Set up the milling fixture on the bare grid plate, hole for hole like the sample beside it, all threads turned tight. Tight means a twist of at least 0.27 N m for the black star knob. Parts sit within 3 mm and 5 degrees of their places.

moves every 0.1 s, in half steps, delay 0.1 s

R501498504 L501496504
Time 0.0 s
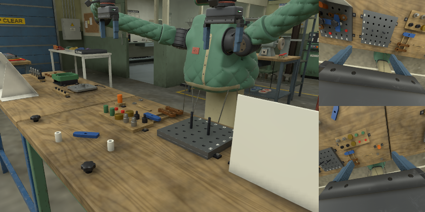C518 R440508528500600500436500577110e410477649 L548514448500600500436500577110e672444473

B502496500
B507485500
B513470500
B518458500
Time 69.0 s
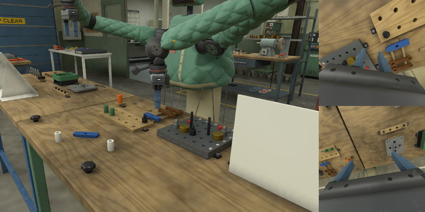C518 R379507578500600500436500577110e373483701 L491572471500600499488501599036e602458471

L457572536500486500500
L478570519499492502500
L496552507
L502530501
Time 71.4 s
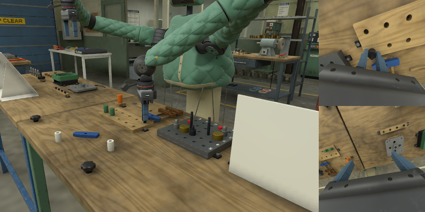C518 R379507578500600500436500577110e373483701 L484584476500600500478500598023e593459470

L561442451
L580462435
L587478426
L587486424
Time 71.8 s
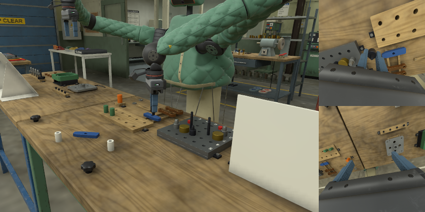C518 R379507578500600500436500577110e373483701 L497574466499600500478500598023e614463472

L587490424
L589490427
L589488427e578554509
L589488427
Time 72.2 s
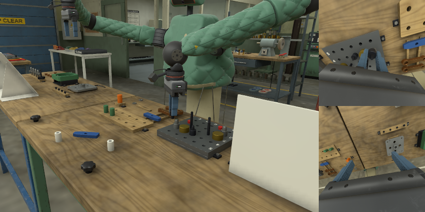C518 R379507578500600500436500577110e373483701 L515572451499600501478499598023e635474475

L589490425
L586496428
L582506429
L570526443
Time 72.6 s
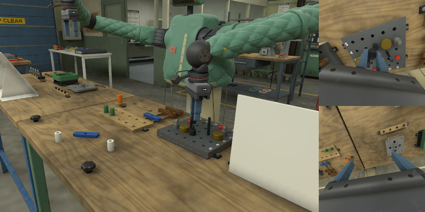C518 R379507578500600500436500577110e373483701 L533572436499600501478499598023e651489479

L550544460
L528546481
L512536493
L504518501
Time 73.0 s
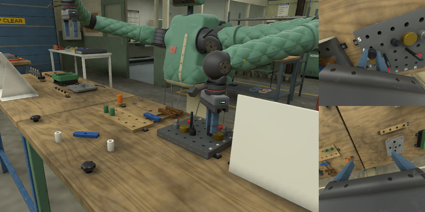C518 R379507578500600500436500577110e373483701 L542581429500600500478500598023e654495480

hold
hold
hold
hold
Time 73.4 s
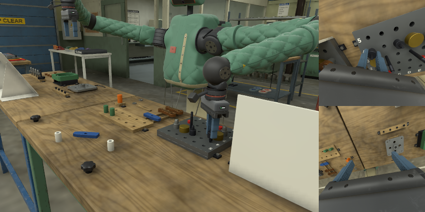C518 R379507578500600500436500577110e373483701 L542583428500600500478500598023e654495480

L503496503
L503498505
L505502505
L505504505
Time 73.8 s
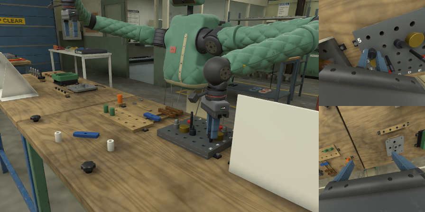C518 R379507578500600500436500577110e373483701 L542583429500600500478500598023e654495480

L503506503
L503506503
L503508503
L501508502
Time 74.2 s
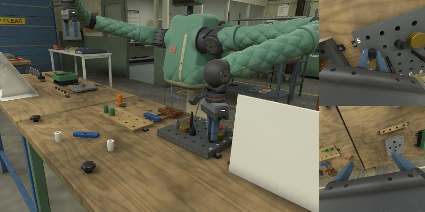C518 R379507578500600500436500577110e373483701 L542586429500600500478500598023e653495480

L501506502
L503502503
hold
hold
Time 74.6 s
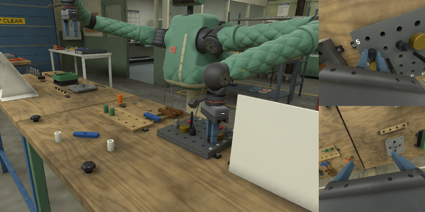C518 R379507578500600500436500577110e373483701 L542587429500600500478500598023e653495480

L503498503500500500510
L503498505500500500507
hold
hold
L501494502
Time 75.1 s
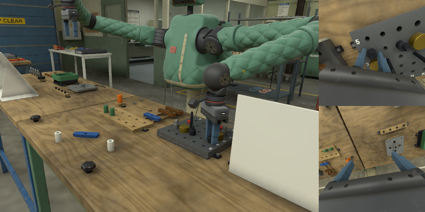C518 R379507578500600500436500577110e373483701 L542588429500600500478500598030e653495480

L501482502
L503466503e492488498
L503444505e494492498
L498426508500500500504
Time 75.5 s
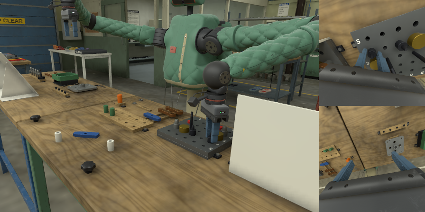C518 R379507578500600500436500577110e373483701 L542584429500600500478500598030e654497480

L478430521
L454448539
L430470557
L412486571
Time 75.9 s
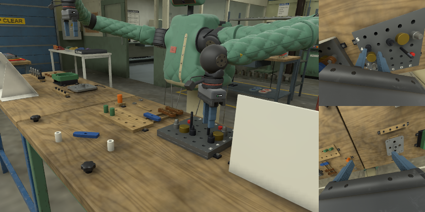C518 R379507578500600500436500577110e373483701 L535572433500600500478500598030e648486479

L405498575
L405500575
L406500576e384438476
L406498576e381446480
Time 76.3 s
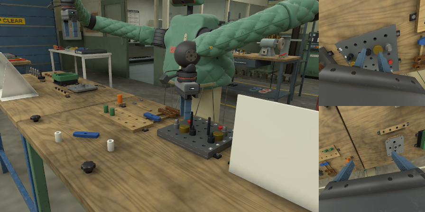C518 R379507578500600500436500577110e373483701 L515572447501600500478500598034e628469474

L407498574e378452483
L405498575e375456486
L402500577e374462490
L402498577e371468495
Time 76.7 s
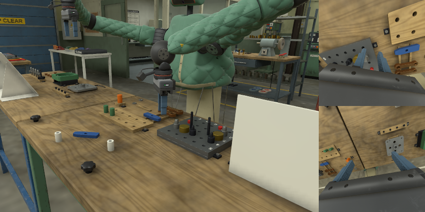C518 R379507578500600500436500577110e373483701 L495573462500600500478500598034e606460471

L405498575
L405498575
L405498573
L403498575
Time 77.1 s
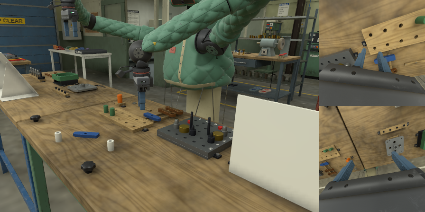C518 R379507578500600500436500577110e373483701 L475573476500600500478500598034e582453472

L408498572
L408500572
L413506567e387522510
L425520560e408550495
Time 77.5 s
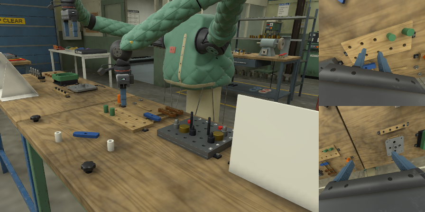C518 R379507578500600500436500577110e373483701 L455574490500600500478500598034e559451475

L450538538e428558490
L476554518e444550493
L494554507e460540495
L502538501e472530496
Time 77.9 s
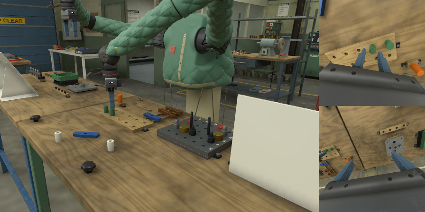C518 R379507579500600500436500577110e373483701 L445583497501600500478500598034e549459474

L504518501e480524497
L504504499
hold
hold
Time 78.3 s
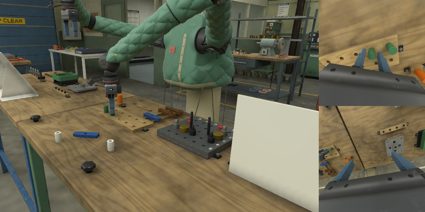C518 R379507579500600500436500577110e373483701 L445587497500600500478500598034e548461473

L502498501
hold
L502498501500500500466
hold
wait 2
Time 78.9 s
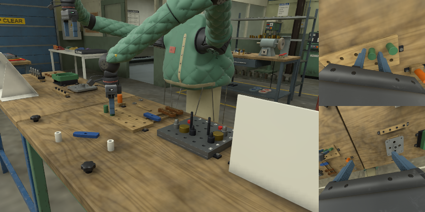C518 R379507579500600500436500577110e373483701 L445587497500600500478500598021e548461473

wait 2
L502492501
L502478501
L507458498
L519436493
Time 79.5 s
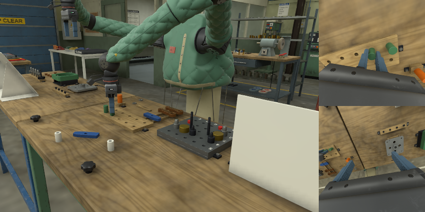C518 R379507578500600500436500577110e373483701 L445585497500600500478500598021e550459474

L538426482
L565432466
L587448454
L600464445
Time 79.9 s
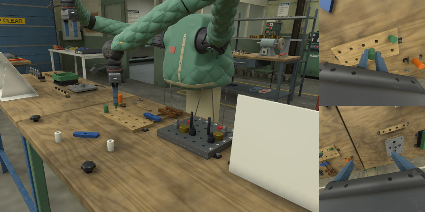C518 R379507579500600500436500577110e373483701 L454571493500600500478500598021e567454473

L603474441e605518481
L603478443e604524485
L603478443e607526490
L602478445e607528494
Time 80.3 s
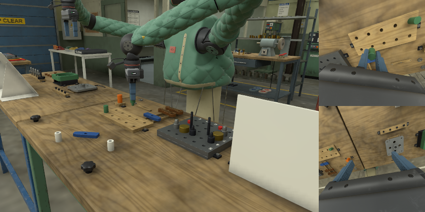C518 R379507578500600500436500577110e373483701 L475566482499600500478500598021e593457471

L602478445e606532498
L602478447e605536502
L602478445e604544506
L602476445e603550510
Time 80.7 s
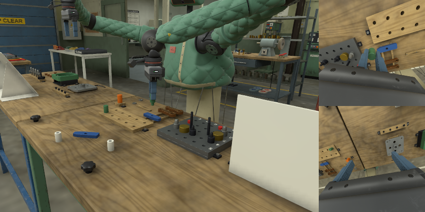C518 R379507578500600500436500577110e373483701 L496562471499600500478499598021e620465472

L602478445e600558513
L604480446e601568517
L602488445e590578519
L600500447e584590519
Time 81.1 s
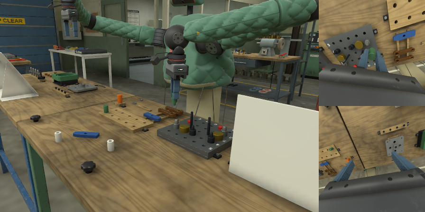C518 R379507578500600500436500577110e373483701 L517559460499600501478499598021e644482477

L590520452e570596517
L571548461
L546568475
L522576489
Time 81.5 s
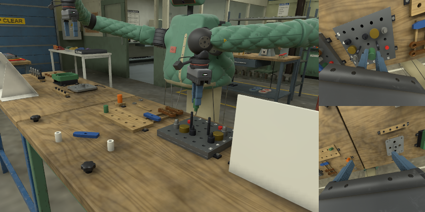C518 R379507578500600500436500577110e373483701 L534566451499600501478499598021e657501482

L508570500
L503550503
L503526503
L503508503
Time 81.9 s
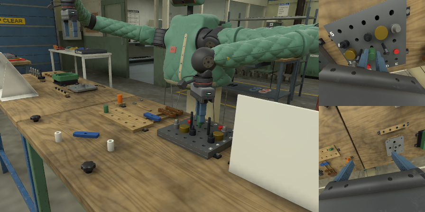C518 R379507578500600500436500577110e373483701 L535579450500600500478500598021e657502481

hold
hold
hold
hold
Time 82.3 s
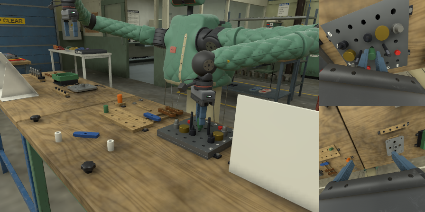C518 R379507578500600500436500577110e373483701 L536580450500600500478500598021e657502481

hold
L501494504
hold
hold
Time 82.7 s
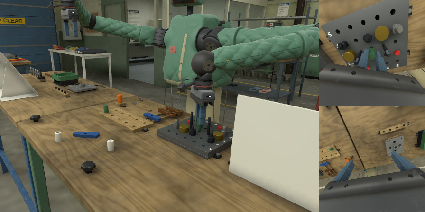C518 R379507578500600500436500577110e373483701 L535580450500600500478500598021e656502481

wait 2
L501498502
L501502502
L503504503
L503506503
L503508505
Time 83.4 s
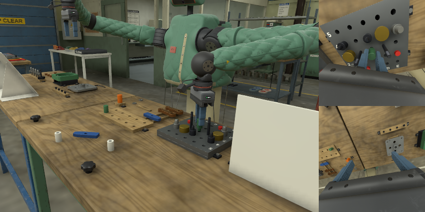C518 R379507578500600500436500577110e373483701 L535581450500600500478500598021e656502481

L501508504
L501508504
L501506504
L501504504
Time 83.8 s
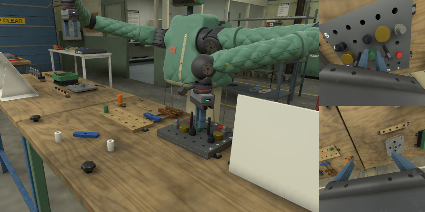C518 R379507578500600500436500577110e373483701 L535584450500600500478500598021e655501481

hold
hold
hold
L503496503500500500510
L503496503500500500507
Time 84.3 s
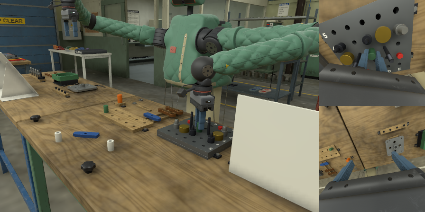C518 R379507578500600500436500577110e373483701 L535585450500600500478500598021e655501480

hold
hold
L501488502
L501474502
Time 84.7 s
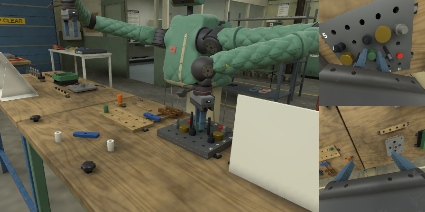C518 R379507578500600500436500577110e373483701 L535584450500600500478500598028e655501481

L501448504
L501418504
L491408510
L474414520500498500500e468440487
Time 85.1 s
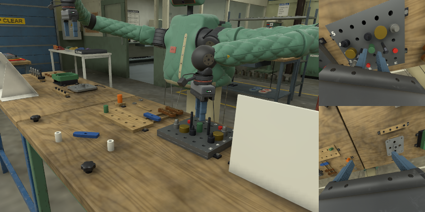C518 R379507578500600500436500577110e373483701 L535571451500600500478500598028e657501482

L449438534500496500506
L422464549500494500500
L402484560500492500500
L395496564500492500500
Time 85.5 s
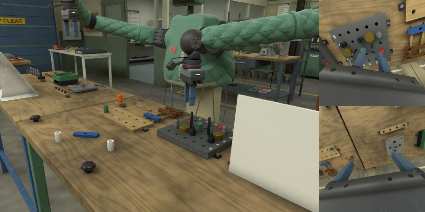C518 R379507578500600500436500577110e373483701 L520563459500600500474500597034e643481477

L397502565500492500500e362404474
L399504564500492500500e363424479
L397504565501492502500e360438482
L398502563501492502500e358446488
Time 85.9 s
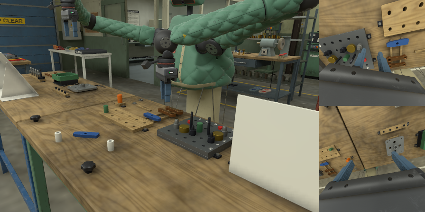C518 R379507578500600500436500577110e373483701 L498564470501600500469501595034e617464472

L397504565501490502500e355454493
L397504565499492502500e355462497
L397504565499492502500e358472502
L398502563499492502500e361478507
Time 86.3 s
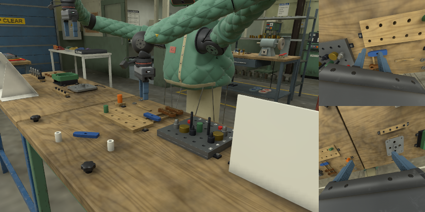C518 R379507578500600500436500577110e373483701 L477565483501600500463501593034e591454472

L395504564499492502500e358484513
L398502561499492502500
L400506562501492502500
L401512560502492501500
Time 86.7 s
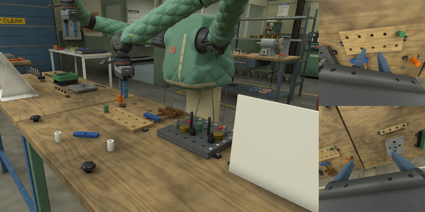C518 R379507578500600500436500577110e373483701 L455567495500600500458500591034e565450475

L410526554500492500500e379526516
L428544542499494502500e405562497
L458550526499496502500e441578482
L483542510e466566480
